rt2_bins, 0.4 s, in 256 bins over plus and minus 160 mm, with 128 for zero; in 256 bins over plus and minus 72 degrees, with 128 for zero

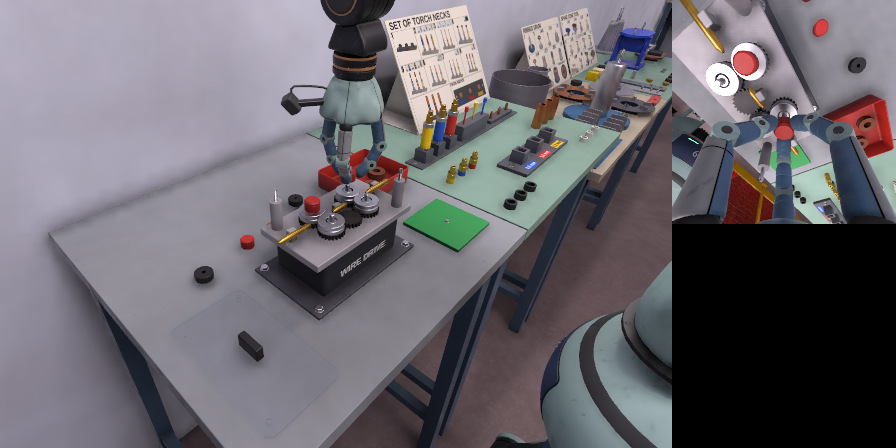R 447 39 148, 0 0 -100, 50 -87 0, 18, tips 0 -17 146, 14 8 145, -16 9 145. Base. Camera 68 484 467, 54 -60 -59, -73 -68 3

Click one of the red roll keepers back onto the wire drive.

0 128 129 122 128 128 128 249 128 128 128 128 128 128 128 128 128 128 128 128
